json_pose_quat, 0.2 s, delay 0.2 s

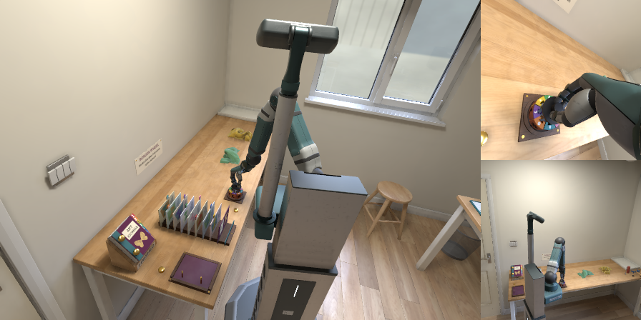R 363 292 89, -8 -7 -99, 74 66 -11, 16, tips 15 31 124, 21 62 125, 4 62 125. Base. Camera -769 291 967, 84 0 -53, 5 -99 9
{"arm": {"position": [0.363, 0.292, 0.089], "rotation": [0.022, -0.407, -0.912, 0.050], "gripper": 0.016, "thumb": [0.015, 0.031, 0.124], "index": [0.021, 0.062, 0.125], "middle": [0.004, 0.062, 0.125]}, "base": [0.000, 0.000, 0.000]}

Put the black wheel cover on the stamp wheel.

{"arm": {"position": [0.364, 0.292, 0.080], "rotation": [0.023, -0.406, -0.912, 0.050], "gripper": 0.001, "thumb": [0.016, 0.037, 0.122], "index": [0.021, 0.057, 0.123], "middle": [0.004, 0.059, 0.124]}}
